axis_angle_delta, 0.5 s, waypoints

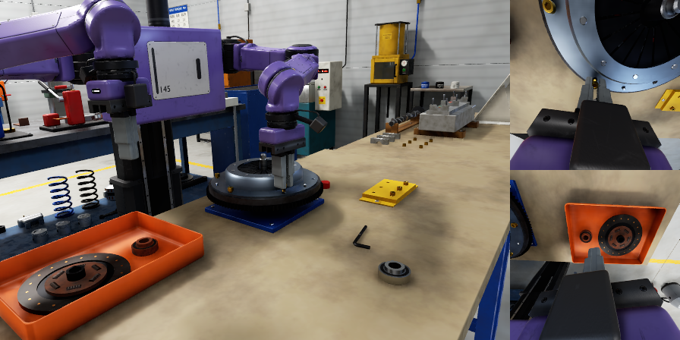R 410 -344 222, 0 0 -100, 27 -96 0, 0. L 514 -45 106, 0 0 -100, 11 99 0, 12. Base. Camera 997 -664 361, -65 71 -28, 75 66 -5

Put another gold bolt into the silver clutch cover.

right position: 0.0 0.0 0.0; gripper: 0.0
left position: 0.0 0.0 -1.2; rotation: 0.00 0.00 -1.00 9.2; gripper: 0.0
base: 0.0 0.0 0.0
